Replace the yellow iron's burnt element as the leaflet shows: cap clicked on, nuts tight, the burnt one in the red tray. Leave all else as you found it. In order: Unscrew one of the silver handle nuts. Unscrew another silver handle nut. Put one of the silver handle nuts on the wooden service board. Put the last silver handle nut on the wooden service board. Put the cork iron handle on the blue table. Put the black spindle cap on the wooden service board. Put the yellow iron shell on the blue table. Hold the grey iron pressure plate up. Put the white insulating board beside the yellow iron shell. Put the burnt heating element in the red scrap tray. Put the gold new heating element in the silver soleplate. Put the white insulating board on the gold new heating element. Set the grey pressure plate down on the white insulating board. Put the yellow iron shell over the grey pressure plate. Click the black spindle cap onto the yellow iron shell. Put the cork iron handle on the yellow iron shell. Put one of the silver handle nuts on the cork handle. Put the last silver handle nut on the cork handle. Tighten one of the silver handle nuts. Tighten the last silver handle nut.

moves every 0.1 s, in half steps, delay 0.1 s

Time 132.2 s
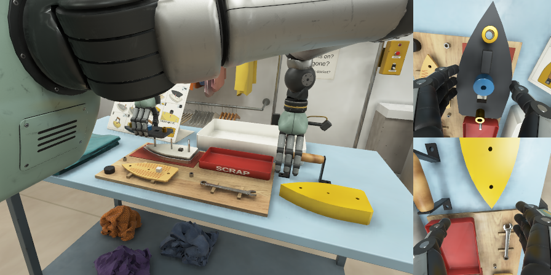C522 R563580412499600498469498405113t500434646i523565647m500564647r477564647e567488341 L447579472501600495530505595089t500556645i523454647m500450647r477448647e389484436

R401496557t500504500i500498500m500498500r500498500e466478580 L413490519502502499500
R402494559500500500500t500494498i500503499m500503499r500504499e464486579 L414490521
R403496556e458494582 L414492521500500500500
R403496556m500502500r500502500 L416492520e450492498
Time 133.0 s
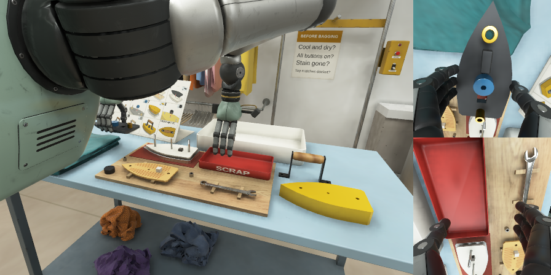C522 R524579435499600498469498405113t500434645i523564647m500564647r477564647e550483372 L414579480501600495531504595089t500556645i523454647m500450647r477448647e360481436

R405496555e423494573 L468492507e487498497
R405496557e419504570 L483492502e497500499
R406496554 Le504500500
R408496553
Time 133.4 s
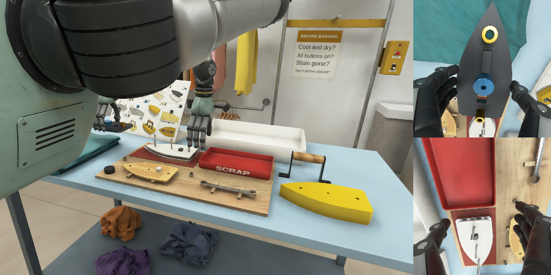C522 R500579449499600497469497405113t500434645i523564647m500564647r477564647e534481386 L406579482501600495531504595089t500556645i523454647m500450647r477448647e356480436

R415496550
R427496542 L500490496502500499500
R442496532
R456496524
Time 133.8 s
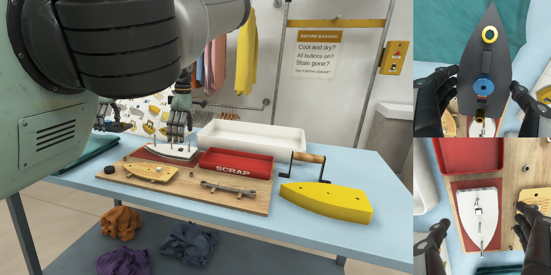C522 R482579460499600497469497405113t500434645i523564647m500564647r477564647e516483397 L406579482501600496531504595089t500556645i523454647m500450647r477448647e355480435

R470498515 L503490496
R485498505
hold
hold
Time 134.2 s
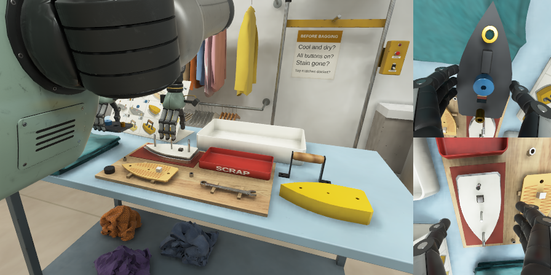C522 R476579463499600497469497405113t500434645i523564647m500564647r477564647e508484400 L406579482501600496531504595089t500556645i523454647m500450647r477448647e355480435

hold
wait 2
R504498494 L504490496
R505498493
hold
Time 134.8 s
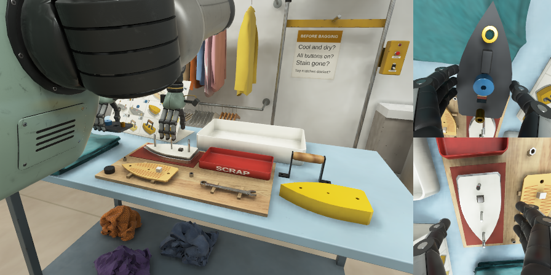C522 R477579463499600498469497405113t500434645i523564647m500564647r477564647e508484400 L406579482501600496531504595089t500556645i523454647m500450647r477448647e355480435

hold
hold
R501518497
R501540497
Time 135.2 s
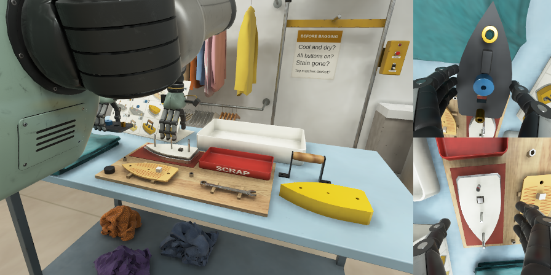C522 R477579463499600498469497405113t500434645i523564647m500564647r477564647e508484400 L407579482501600496531504595089t500556645i523454647m500450647r477448647e356480436

R503556496
R503558496500500500500
R502554495
R500540496
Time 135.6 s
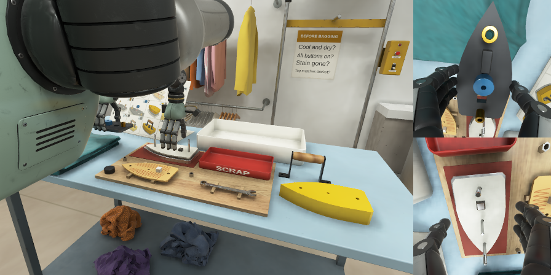C522 R477590463499600497469497405113t500434645i523564647m500564647r477564647e508491401 L407579482501600496531504595089t500556645i523454647m500450647r477448647e356480436

R500528496
R501520497
R503512496
Lt500461496r500519499
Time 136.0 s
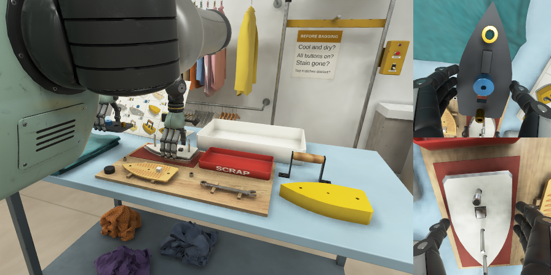C522 R477597463499600497469497405113t500434645i523564647m500564647r477564647e507496402 L407578482501600496531504595089t500556645i523454647m500450647r477448647e355480435

hold
hold
R499496494t500505500i500497500m500497500r500497500
R499494494t500507500i500495500m500496500r500495500
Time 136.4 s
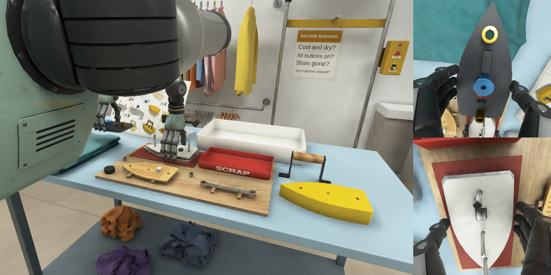C522 R477598463499600497469497405113t500434645i523564647m500564647r477564647e507496402 L407579482501600496531504595089t500556645i523454647m500450647r477448647e355480435

Rt500502500i500495500m500496500
R502498495t500499500i500495500m500496500r500495500
Ri500495500m500495500r500495500
Ri500495500r500495500
Ri500495500m500495500r500495500
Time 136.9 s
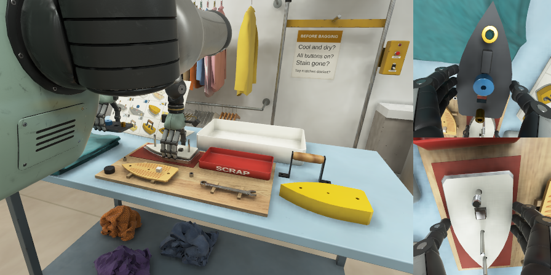C522 R477598463499600497469497405105t500436645i523558647m500559647r477558647e507496402 L407579482501600496531504595089t500556645i523454647m500450647r477448647e355480436

Ri500495500m500495500r500495500
Ri500499500m500495500r500495500
Rt500503500i500499500m500499500r500499500
Rt500517502i500493501m500494501r500494501
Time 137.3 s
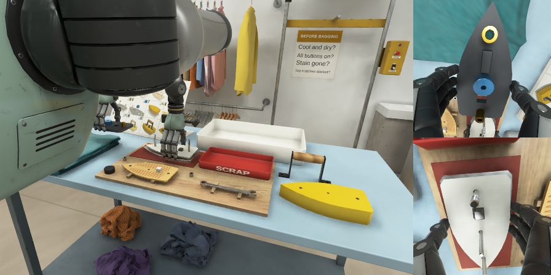C522 R477598463499600497469497405103t500434645i523555646m500555646r477553646e507496402 L407578482501600496531504595089t500556645i523454647m500450647r477448647e356480436

Rt500531501i500486501m500487501r500487501
Rt500541499i500480500m500480500r500480500
Ri500479500m500480500
Rt500540497i500477499m500477499r500478499
hold
R500492496
R500482496
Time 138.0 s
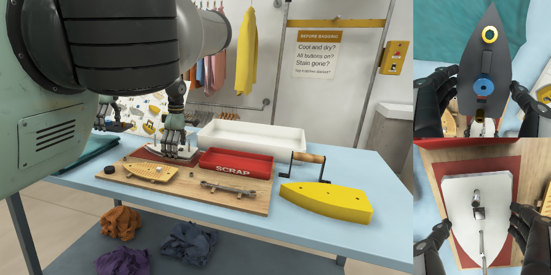C522 R477598463499600497469497405098t500438645i523553646m500554646r477552647e507496402 L407579482501600496531504595089t500556645i523454647m500450647r477448647e356480436

R500472496
R502466495
R502452495
R503442496
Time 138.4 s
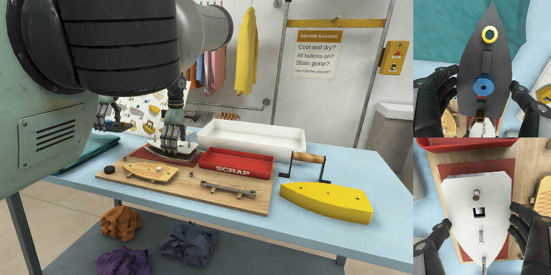C522 R477592463499600497469497405098t500438644i523553646m500554646r477552647e508493401 L407579482501600496531504595089t500556645i523454647m500450647r477448647e355480436

R500446496
R500456496
R500474496
R503490496e486490503
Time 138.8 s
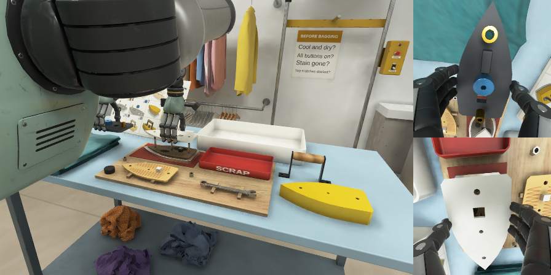C522 R477581463499600498469497405098t500438644i523553646m500554646r477552647e508487400 L407578482501600496531504595089t500556645i523454647m500450647r477448647e355480435

Re488498504
hold
R502498495500500500500
R504498494
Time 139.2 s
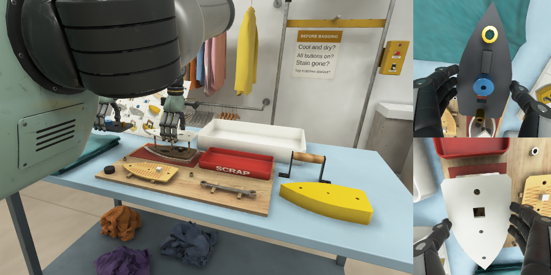C522 R477581463499600497469497405098t500438644i523553646m500554646r477552647e508485400 L407578482501600496531504595089t500556645i523454647m500450647r477448647e356480436

R519498484
R537498472
R561498458
R575500449
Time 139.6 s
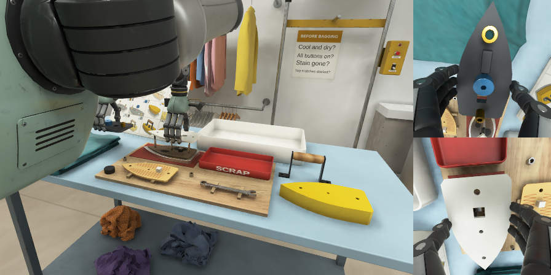C522 R481581460499600497469497405098t500438644i523553646m500554646r477552647e513485398 L406579482501600496531504595089t500556645i523454647m500450647r477448647e355480436

R585502441
R589502437
R591500436
R591500436498500501500
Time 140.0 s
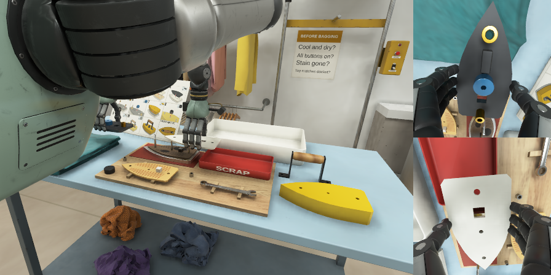C522 R501582448499600498469497405098t500438644i523553646m500554646r477552647e531483389 L407579482501600496531504595089t500556645i523454647m500450647r477448647e355480436

R592502438e560494445
R592502438 L501492497
R589500437
R591502436
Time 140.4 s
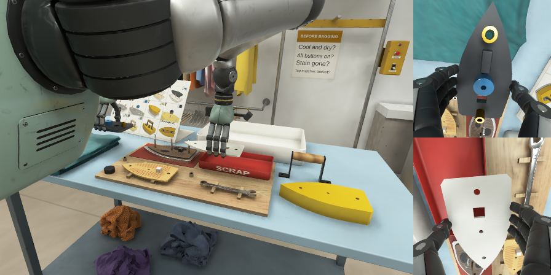C522 R521583435499600497469497405098t500438644i523553646m500554646r477552647e546482375 L407579482501600496531504595089t500556645i523454647m500450647r477448647e356480436

R592500438
R590500439
R591502436e536502435
R590500439e531502437
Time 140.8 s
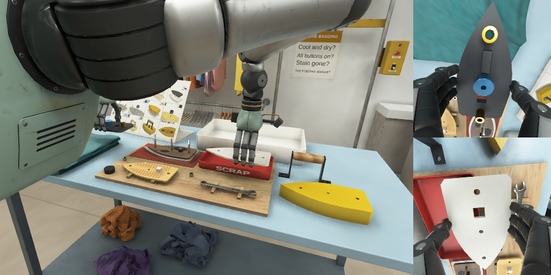C522 R541584423499600497469497405098t500438644i523553646m500554646r477552647e558483360 L407579482501600496531504595089t500556645i523454647m500450647r477448647e356480436

R588500440e527508439
R587500438e524510441
R589502437e520510443
R588500440e515508450
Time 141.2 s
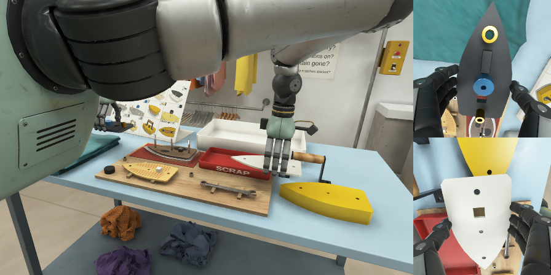C522 R558584412499600497469497405098t500438644i523553646m500554646r477552647e565485345 L407579482501600496531504595089t500556645i523454647m500450647r477448647e356480436

R586502441
R576504446
R553520459
R530534476e505530497
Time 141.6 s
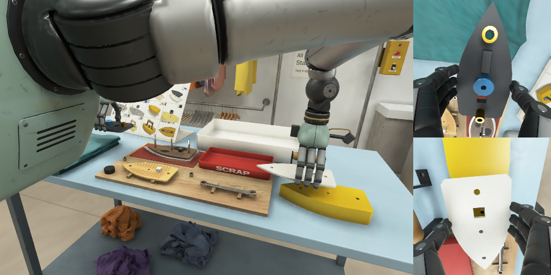C522 R579586399498600497469497405098t500438644i523553646m500554646r477552647e568487333 L407578482501600496531504595089t500556645i523454647m500450647r477448647e356480436

R511536490e503524505
R501532497e500516513
R497524499e499514516
R496520497e501514506
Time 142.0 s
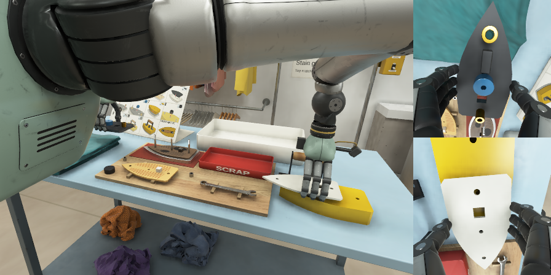C522 R581594397499600497469497405098t500438644i523553646m500554646r477552647e569492332 L407579482501600496531504595089t500556645i523454647m500450647r477448647e356480436

R498510496e500508504
hold
hold
hold
R501500497t500521501i500489500m500489500r500489500
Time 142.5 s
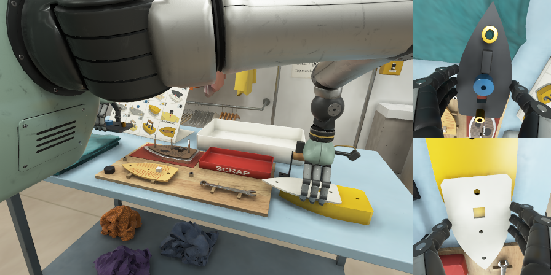C522 R581596397499600497469497405098t500438644i523553646m500554646r477552647e569494332 L407578482501600496531504595089t500556645i523454647m500450647r477448647e356480436

R503498496t500499500i500499500m500499500r500499500
Ri500501500m500501500r500501500
hold
Rt500501500i500501500m500501500r500501500
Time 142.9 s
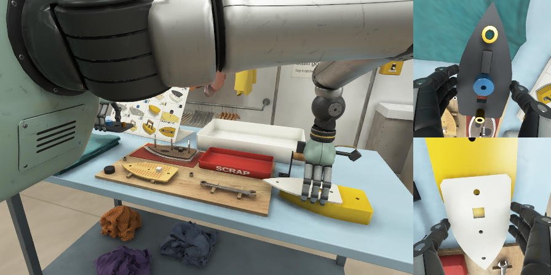C522 R582596397499600497469497405102t500435644i523555646m500555646r477554647e569494333 L407579482501600496531504595089t500556645i523454647m500450647r477448647e356480436

R498496496t500500501i500501500m500501500r500501500
R498488496t500496500i500505500m500505500r500505500
R498476496t500495500i500509500m500508500r500510500
R497466499t500496500m500508500
R497462499t500500501m500505500
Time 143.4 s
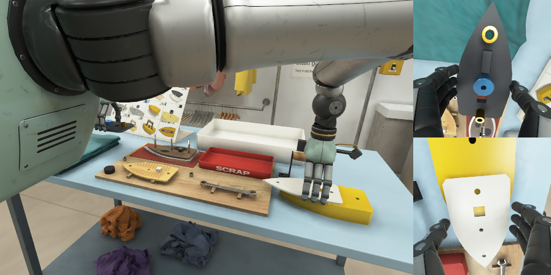C522 R582594397499600497469497405109t500433644i523559646m500560646r477558647e569493332 L407579482501600496531504595089t500556645i523454647m500450647r477448647e356480436

R498458496i500502500
R499456498t500502501
R498462496
R498472496t500501500
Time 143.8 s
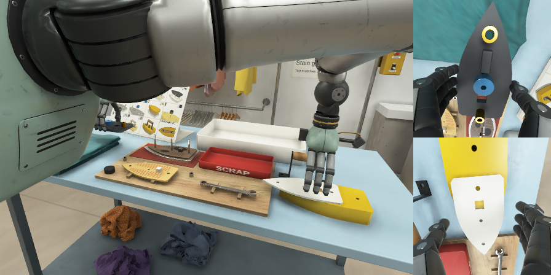C522 R582587397499600497469497405114t500432645i523564646m500565646r477564647e569491330 L407579482501600496531504595089t500556645i523454647m500450647r477448647e356480436

hold
R497494499 Lt500460496
hold
hold
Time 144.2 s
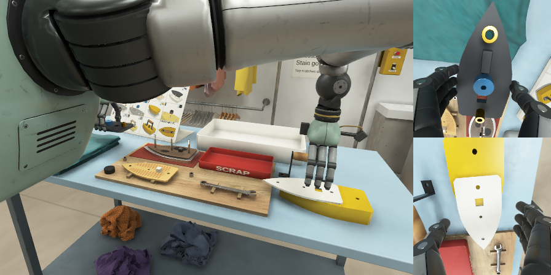C522 R582582397499600497469497405113t500434645i523565646m500565646r477564647e569490330 L407579482501600496531504595089t500556645i523454647m500450647r477448647e356480436

hold
hold
hold
R496496500
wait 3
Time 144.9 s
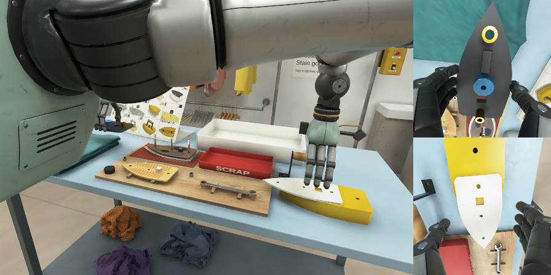C522 R582582397499600497469497405113t500434645i523565646m500565646r477564647e569490330 L407579482501600496531504595089t500556645i523454647m500450647r477448647e356480436

Ri500502500r500503500
Rt500497500i500512498m500503500r500513497
Rt500494501i500521493m500506501r500521493
Rt500492500i500530487m500508500r500529487
Rt500493500m500506500r500523488
